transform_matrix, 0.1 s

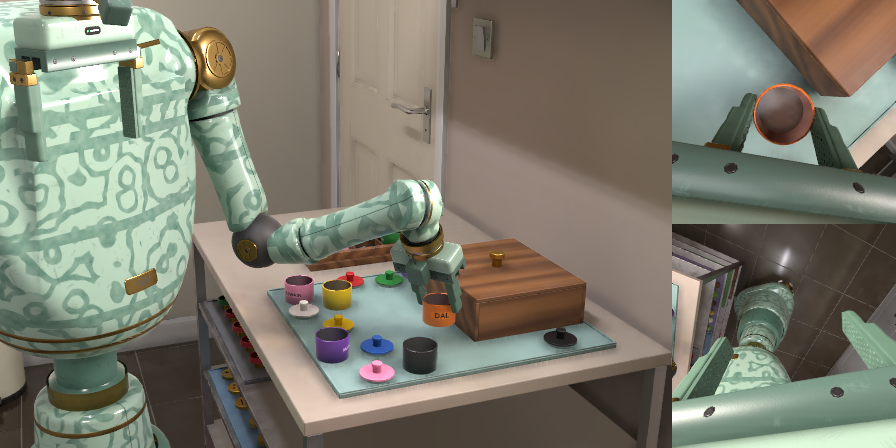R 345 -226 479, -1 0 -100, 0 -100 0, 110. L 411 416 82, 3 40 -91, 100 -2 2, 54. Base. Camera 1042 -780 670, -55 77 -32, 82 57 -1
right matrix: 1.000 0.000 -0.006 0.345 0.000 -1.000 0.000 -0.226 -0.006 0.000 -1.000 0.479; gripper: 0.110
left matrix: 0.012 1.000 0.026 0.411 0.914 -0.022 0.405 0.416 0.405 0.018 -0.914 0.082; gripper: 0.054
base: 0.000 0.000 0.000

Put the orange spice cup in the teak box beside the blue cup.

right matrix: 1.000 0.000 -0.005 0.344 0.000 -1.000 -0.001 -0.226 -0.005 0.001 -1.000 0.480
left matrix: 0.014 1.000 0.022 0.364 0.913 -0.022 0.406 0.445 0.407 0.014 -0.913 0.086; gripper: 0.049
